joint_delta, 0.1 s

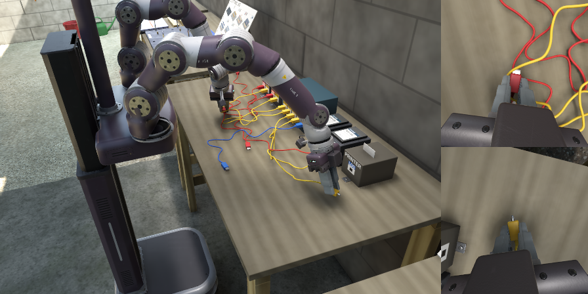R joints 25 38 36 64 -31 27 65, 520 -459 59, 16 -33 -93, -90 -43 0, 16. L joints -16 7 65 88 -55 28 133, 393 178 40, 16 35 -92, 91 -42 0, 16. Torso joints 743. Base. Camera 29 -1123 732, 21 81 -55, 96 -29 -6

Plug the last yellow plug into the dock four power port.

R477427490565540504412484 L473475417554575528394492
